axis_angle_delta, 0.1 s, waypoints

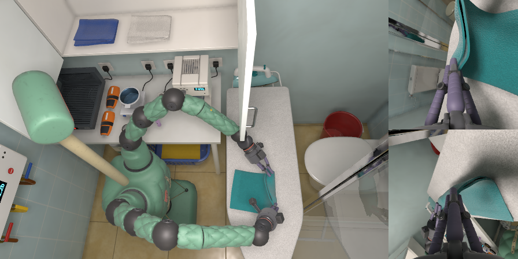R 741 -128 1014, 39 56 -73, -16 -74 -65, 9. L 728 33 1006, 60 -60 -53, -80 -49 -34, 10. Camera 543 -349 2297, -13 43 -89, 99 5 -12

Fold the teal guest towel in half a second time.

right position: -5.4 0.8 -2.0; rotation: -0.53 0.27 0.80 3.7; gripper: 0.1
left position: -4.0 0.9 -2.0; rotation: -0.02 0.83 -0.56 2.7; gripper: 0.0
